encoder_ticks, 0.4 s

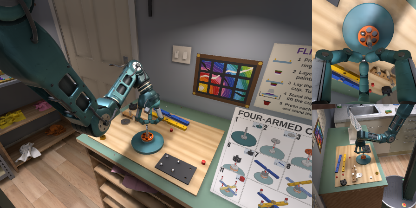R joints -31 18 95 -44 -113 -99, 442 136 107, 0 -1 -100, -38 92 -1, 8, tips 0 -12 136, 11 6 136, -11 7 136. Torso joints 767. Base. Camera 115 -361 547, 51 70 -50, 80 -59 -1
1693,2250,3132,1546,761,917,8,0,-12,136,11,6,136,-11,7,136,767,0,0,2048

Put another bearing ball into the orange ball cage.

1673,2234,3056,1572,817,1001,0,0,-10,134,7,4,134,-8,4,134,767,0,0,2048
